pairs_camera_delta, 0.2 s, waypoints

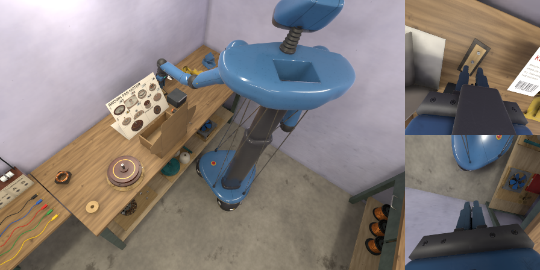R 511 -240 1784, -12 55 82, -97 -22 1, 8. L -328 -401 1810, -15 53 83, 48 -70 53, 20. Base. Camera 1380, 11 -55 -83

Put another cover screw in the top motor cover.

R: position x=+0 y=+0 z=+0 rotation rx=+0.3 ry=+0.2 rz=-0.2 grip=-8 | L: position x=-2 y=+16 z=+24 | base forward=+0 left=+0 turn_left=+0.0
